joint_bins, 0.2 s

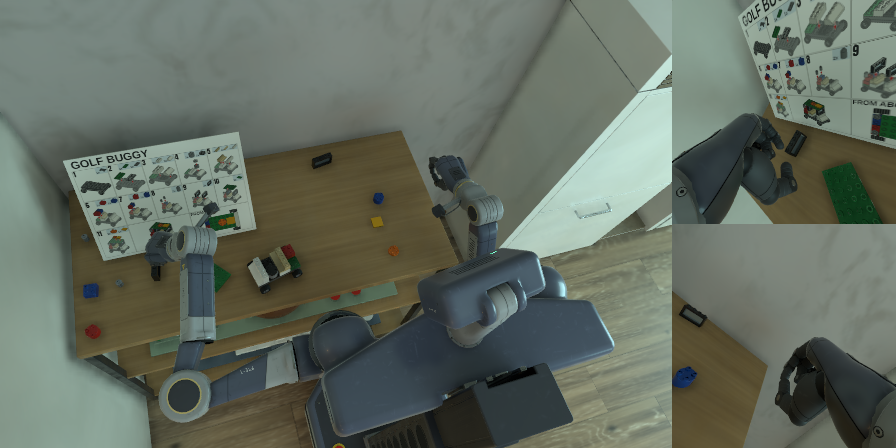R joints 15 24 -11 125 9 -82 -3, 521 -207 151, 50 0 -87, 86 9 50, 0, tips 17 40 105, 19 51 107, 7 44 67, -10 42 60, -22 40 55. L joints 87 90 -80 97 60 -81 60, 446 523 130, -1 0 -100, -62 -78 1, 11, tips 17 -29 106, 17 -65 108, 6 -44 74, -10 -41 66, -22 -39 59. Torso joints 430. Base. Camera -117 363 1268, 43 -20 -88, -28 -96 9

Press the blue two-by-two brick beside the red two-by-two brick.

128 129 128 128 128 127 128 0 128 128 128 128 128 128 128 128 128 128 128 128 128 128 128 123 127 125 93 123 133 125 30 128 128 128 128 128 128 128 128 128 128 128 128 128 128 128 127 128 128 128
